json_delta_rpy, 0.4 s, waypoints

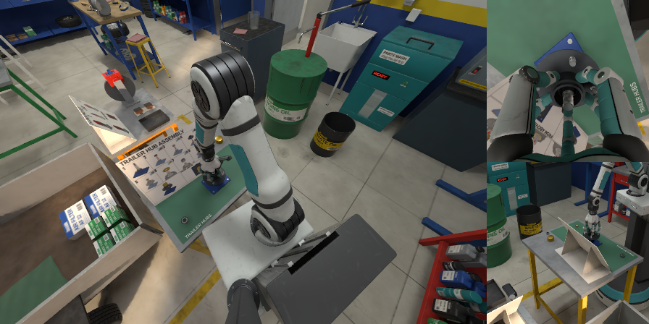R 466 61 106, 0 0 -100, -24 97 0, 52, tips 0 -35 146, 32 -11 146, 20 27 146, -19 27 146, -33 -10 146. Base. Camera 2 151 894, 47 -29 -84, -52 -85 0

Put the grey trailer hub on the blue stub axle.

{"arm": {"position": {"x": -0.4, "y": -0.2, "z": 0.2}, "grip": 0.39, "thumb": {"thumb_x": 0.0, "thumb_y": -5.5, "thumb_z": -0.1}, "index": {"index_x": 4.8, "index_y": -1.2, "index_z": 0.2}, "middle": {"middle_x": 3.2, "middle_y": 4.1, "middle_z": -0.1}, "ring": {"ring_x": -2.7, "ring_y": 4.0, "ring_z": 0.0}, "little": {"little_x": -4.9, "little_y": -1.7, "little_z": 0.1}}}
